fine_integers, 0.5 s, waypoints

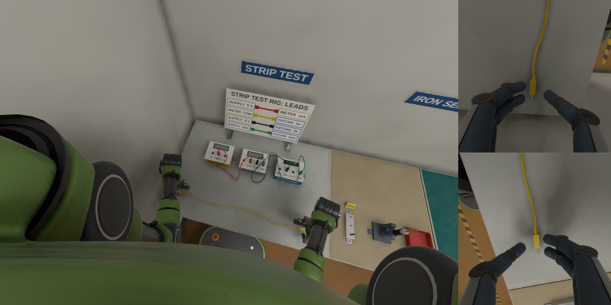R 269 -305 45, 7 -2 -100, 100 -4 7, 28, tips 0 -23 145, 12 22 147, -12 22 147. L 290 343 47, 3 1 -100, -100 4 -3, 28, tips 0 23 146, 12 -22 147, -12 -22 147. Base. Camera 92 17 1014, 44 12 -89, 26 -97 0
26855,-30472,4508,22234,21310,645,2787,0,-2295,14536,1152,2190,14662,-1152,2215,14671,29040,34318,4677,-21550,22445,-216,2839,0,2334,14590,1152,-2223,14690,-1151,-2208,14692,0,0,0

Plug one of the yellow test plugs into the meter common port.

27491,-30566,1539,22386,21629,-477,2794,0,-2362,14541,1152,2200,14657,-1151,2271,14674,29565,34057,1570,-21693,22275,484,2844,0,2377,14619,1152,-2232,14685,-1152,-2217,14687,4,-5,1
